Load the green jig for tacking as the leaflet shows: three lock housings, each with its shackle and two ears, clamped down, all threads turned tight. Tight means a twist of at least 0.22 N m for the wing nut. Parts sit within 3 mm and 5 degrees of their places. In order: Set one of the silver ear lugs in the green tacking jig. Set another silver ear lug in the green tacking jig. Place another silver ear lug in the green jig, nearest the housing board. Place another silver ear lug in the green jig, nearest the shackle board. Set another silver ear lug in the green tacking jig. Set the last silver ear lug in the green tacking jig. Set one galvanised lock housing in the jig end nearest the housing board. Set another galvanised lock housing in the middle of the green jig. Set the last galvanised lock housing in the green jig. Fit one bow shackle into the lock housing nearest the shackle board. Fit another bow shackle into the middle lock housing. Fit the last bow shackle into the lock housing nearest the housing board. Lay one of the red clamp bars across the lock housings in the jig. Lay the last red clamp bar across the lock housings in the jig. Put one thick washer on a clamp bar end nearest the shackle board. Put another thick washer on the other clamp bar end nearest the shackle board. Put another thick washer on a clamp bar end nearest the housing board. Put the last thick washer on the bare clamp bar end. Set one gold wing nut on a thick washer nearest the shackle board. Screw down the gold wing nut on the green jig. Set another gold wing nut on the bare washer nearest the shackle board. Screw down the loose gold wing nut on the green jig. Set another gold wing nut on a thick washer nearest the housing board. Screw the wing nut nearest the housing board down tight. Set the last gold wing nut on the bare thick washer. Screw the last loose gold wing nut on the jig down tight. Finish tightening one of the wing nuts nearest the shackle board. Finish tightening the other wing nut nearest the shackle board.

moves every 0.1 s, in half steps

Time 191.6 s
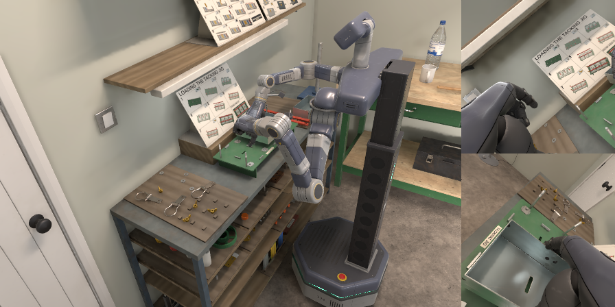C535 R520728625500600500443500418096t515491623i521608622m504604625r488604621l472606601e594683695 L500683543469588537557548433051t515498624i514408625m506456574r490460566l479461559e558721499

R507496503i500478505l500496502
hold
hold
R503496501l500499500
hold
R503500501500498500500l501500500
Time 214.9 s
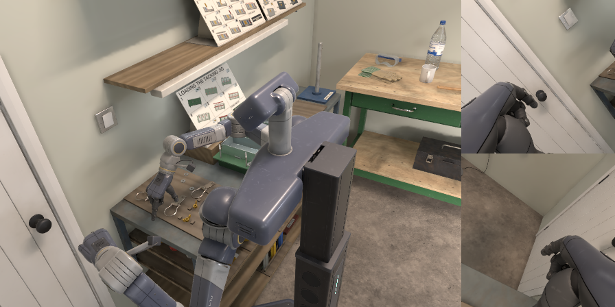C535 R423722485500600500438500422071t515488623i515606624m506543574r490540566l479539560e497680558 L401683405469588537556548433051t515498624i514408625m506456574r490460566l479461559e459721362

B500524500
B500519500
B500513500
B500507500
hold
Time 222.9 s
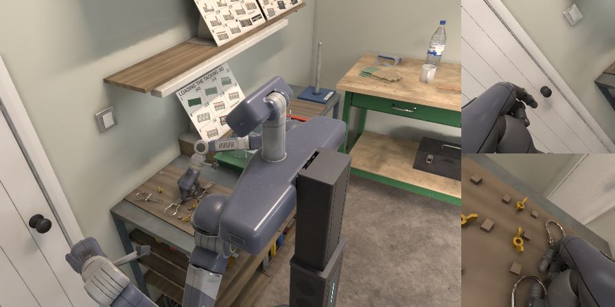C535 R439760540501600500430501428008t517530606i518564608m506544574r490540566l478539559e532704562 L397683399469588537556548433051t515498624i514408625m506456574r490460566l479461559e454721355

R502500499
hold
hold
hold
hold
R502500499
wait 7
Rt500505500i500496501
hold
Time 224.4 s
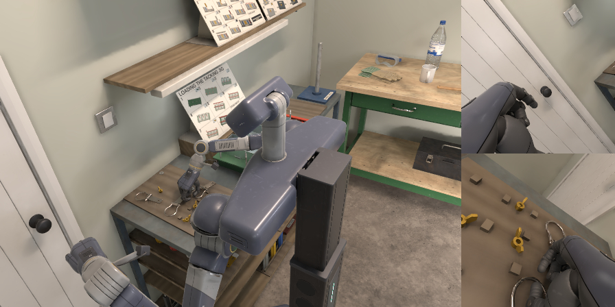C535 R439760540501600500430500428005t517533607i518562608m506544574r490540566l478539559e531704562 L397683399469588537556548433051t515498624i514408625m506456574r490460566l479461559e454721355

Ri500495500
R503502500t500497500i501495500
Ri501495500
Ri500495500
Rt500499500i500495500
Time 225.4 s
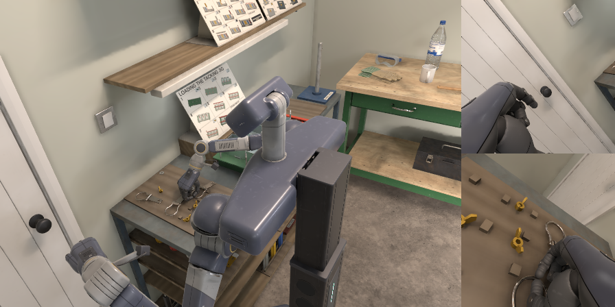C535 R439760540501600500430500428000t518535606i519552607m506544571r490540564l479539558e531704562 L397683399469588537556548433051t515498624i514408625m506456574r490460566l479461559e454721355

R503498500t502515492i503487492m500500497r500500497
R503494500m500500497r500500497l501500498
R503488500t501515491i503487491m500500497r500500497l500500498
R502480499m500500497r500500497l500500498e500484507
R502472499
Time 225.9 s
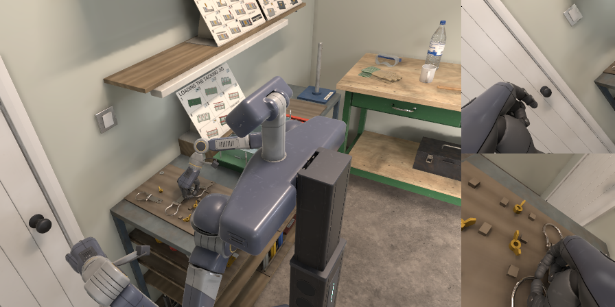C535 R439757540501600500430501428000t518535606i519551607m506544567r490540559l479540554e532703563 L397683400469588537556548433051t515498624i514408625m506456574r490460566l479461559e454721355

R502466499m500500497r500501497l500501498
R502464499
R501462502
R503462500m500501498r499501499l500501498
R502462499
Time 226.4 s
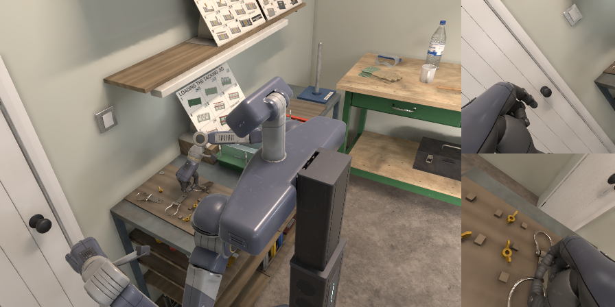C535 R439748540501600500430500428000t518535607i519551607m506544563r490541557l478541552e532699564 L397683400469588537556548433051t515498624i514408625m506456574r490460566l479461559e454721355

R502462499
R502462499i503488492r500502499e497476507
R502462499
R502462499
R502462499
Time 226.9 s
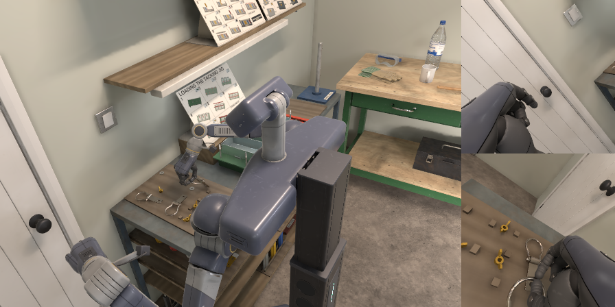C535 R439738540501600500430500428000t518535607i519551607m506545563r490543556l478542551e531693566 L397683400469588537556548433051t515498624i514408625m506456574r490460566l479461559e454721355

R503460500
R503456500
R503452500e496472505
R504446502500504500500e500464507
R509436506500508500500
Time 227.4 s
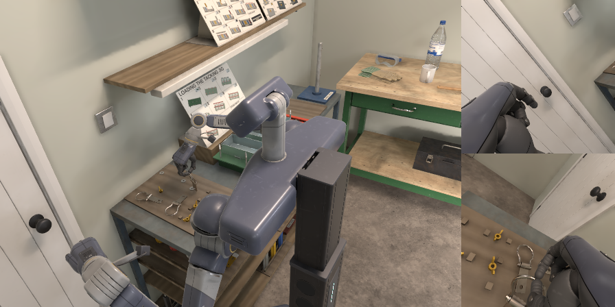C535 R439725541501600500429500430000t518535607i519551607m506545563r490543556l478542551e531687567 L397683400469588537556548433051t515498624i514408625m506456574r490460566l479461559e454721355

R515430514500512500500
R521424522500518500500
R528424529500524500500e533456506
R536426536500530500500e542456504
R541432540500534500500e548462502
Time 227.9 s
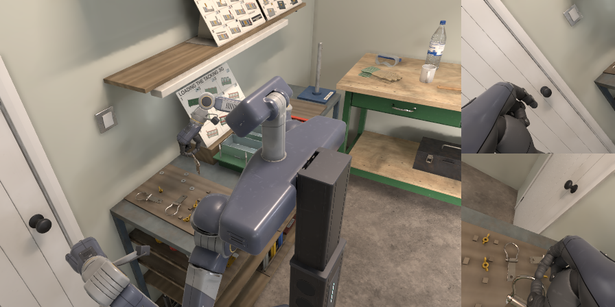C535 R445707547500600500417500444000t518535606i519551607m506545563r490543556l478542551e539676569 L397683400469588537556548433051t515498624i514408625m506456574r490460566l479461559e454721355

R543442543502536499500e550464498
R544452547502536499500e551466496
R544462547500536500500e556470492
R545466546500536500500
R546470548500536500500
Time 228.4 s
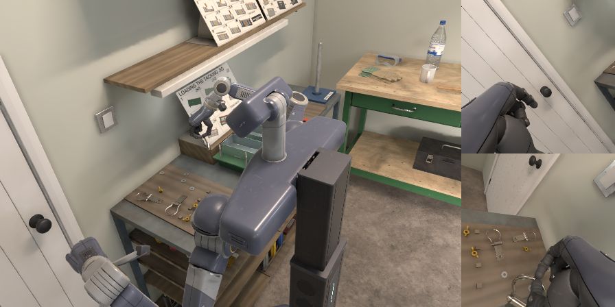C535 R456695560501600500403501475000t518535606i519551607m506545563r490543556l478542551e554668567 L397683400469588537556548433051t515498624i514408625m506456574r490460566l479461559e454721355

R546476548500536500500
R546480548500536500500
R548482550502538499500e549480482
R549484551502538499500e549476480
R550488550500536500500e540482481
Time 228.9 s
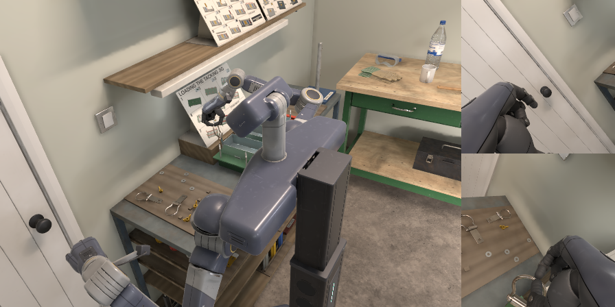C535 R470689575500600500401500513000t518535606i519551607m506545563r490543556l478542551e567664563 L397683400469588537556548433051t515498624i514408625m506456574r490460566l479461559e454721355

R553492553500536500500e542490480
R553496558502536499500e538490481
R556500561502536499500e535492480
R558504561500532500500e535498480
R557510560500528500500e532504482
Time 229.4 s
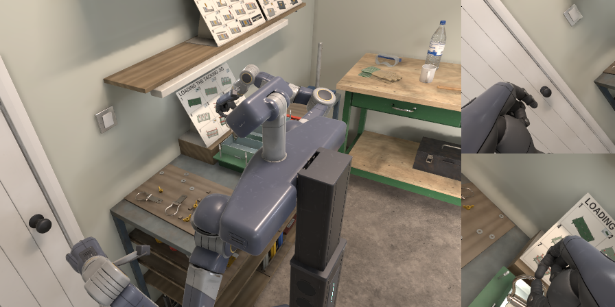C535 R483689590500600500409500542000t518535606i519551607m506545563r490543556l478542551e578662557 L397683400469588537556548433051t515498624i514408625m506456574r490460566l479461559e454721355

R553514553502526499500e524504485
R545522546502520499500e521508488
R537522538500514500500
R526520526500508500500
R518518514
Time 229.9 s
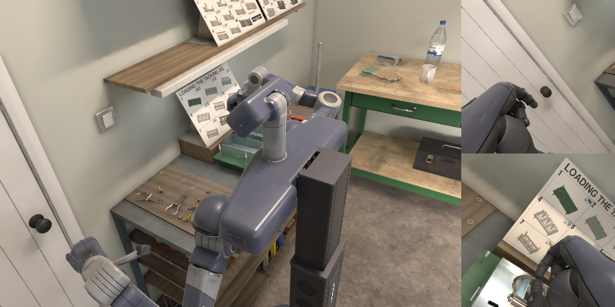C535 R495695602501600500418501557000t518535606i519551607m506545563r490543556l478542551e583665554 L397683400469588537556548433051t515498624i514408625m506456574r490460566l479461559e454721355

R509512506
R504506502
hold
hold
hold
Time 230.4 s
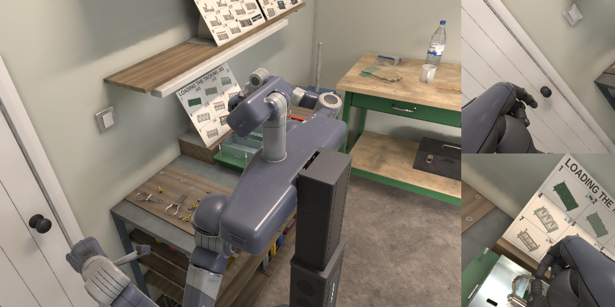C535 R495697603501600500417501556000t518535606i519551607m506545563r490543556l478542551e584666554 L397683400469588537556548433051t515498624i514408625m506456574r490460566l479461559e454721355

hold
hold
hold
R502496496
hold
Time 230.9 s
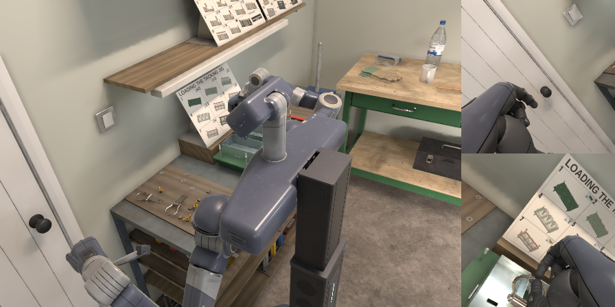C535 R495697603501600500417501556000t518535606i519551607m506545563r490543556l478542551e584666554 L397683400469588537556548433051t515498624i514408625m506456574r490460566l479461559e454721355

hold
hold
hold
hold
hold
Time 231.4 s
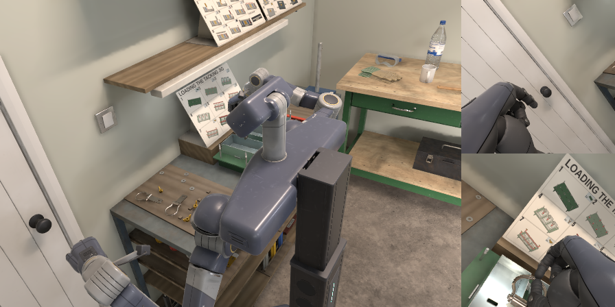C535 R495697603501600500417501556000t518535606i519551607m506545563r490543556l478542551e584666554 L397683400469588537556548433051t515498624i514408625m506456574r490460566l479461559e454721355

hold
hold
hold
hold
hold
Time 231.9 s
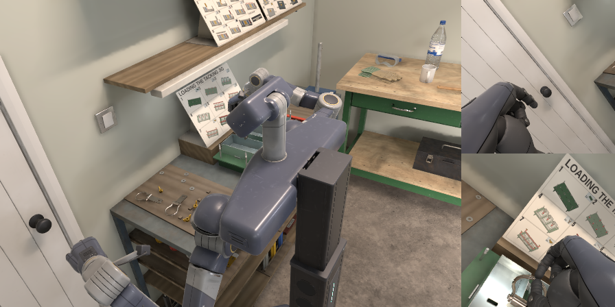C535 R495697603501600500417501556000t518535606i519551607m506545563r490543556l478542551e584666554 L397683400469588537556548433051t515498624i514408625m506456574r490460566l479461559e454721355

hold
R502500499498502501500
R502504499497500502500
R500506500493500505500
R501508502492500506500
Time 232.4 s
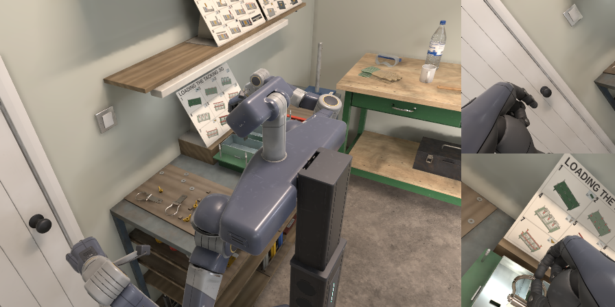C535 R495698603498600496418501557000t518535606i519551607m506545563r490543556l478542551e584668554 L397683400469588537556548433051t515498624i514408625m506456574r490460566l479461559e454721355

R501512502489500508500
R503516500487498509500
R503520500487498509500
R501524502487500509500
R501528502489500508500e502522499
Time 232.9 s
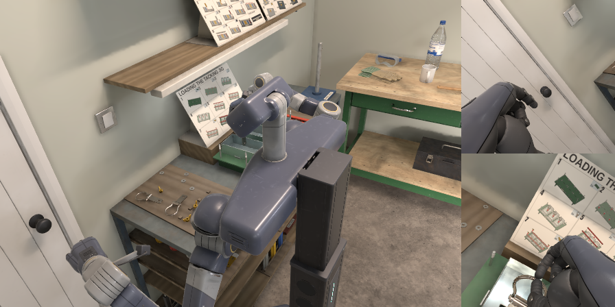C535 R495703603491598486417500556000t518535606i519551607m506545563r490543556l478542551e584675555 L397683400469588537556548433051t515498624i514408625m506456574r490460566l479461559e454721355

R502530499492500506500
R502526499
R502522499498500501500
R502516499t500516490
R502512499
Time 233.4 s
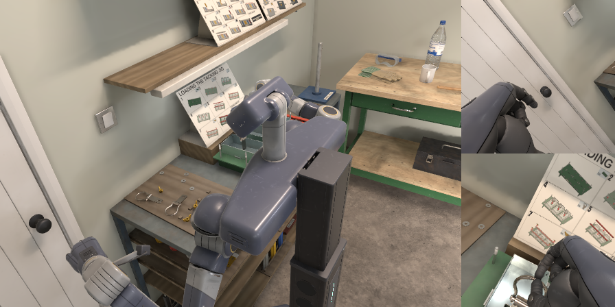C535 R495710603488597481417500556000t518536606i519551607m506545563r490543556l478542551e584680554 L397683400469588537556548433051t515498624i514408625m506456574r490460566l479461559e454721355

hold
hold
hold
R501498494
R499498491
R497498492
